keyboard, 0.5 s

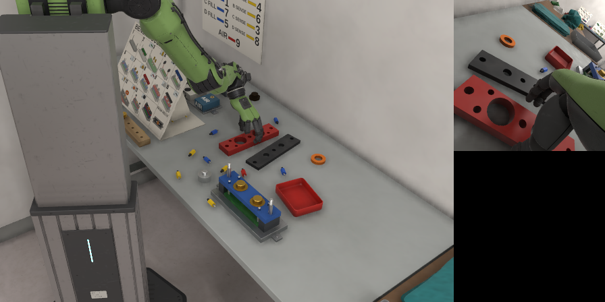R 102 1048 1497, 2 100 -2, 58 -3 -81, 70, tips 15 4 124, 24 89 126, 7 90 125, -10 40 66. Base. Camera 1085, 1 60 80, 100 -2 0

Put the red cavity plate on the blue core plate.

> f16 s1 i1 j1 x1
